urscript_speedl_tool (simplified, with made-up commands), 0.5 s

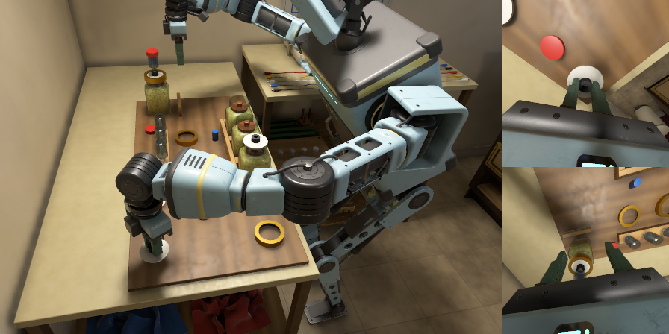R -210 500 1158, 0 100 -1, 21 0 -98, 70. L -184 671 511, 0 100 -1, 67 -1 -74, 23. Base. Camera 735, 3 64 77, 100 -5 0

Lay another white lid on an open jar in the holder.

right: speedl(in_tool([0.000, 0.000, 0.000, 0.00, 0.00, 0.00]), a=5)
right: rq_move(92)
left: speedl(in_tool([0.189, -0.070, -0.096, 0.00, 0.00, 0.00]), a=5)
left: rq_move(220)
set_base([0.000, 0.000, 0.000])
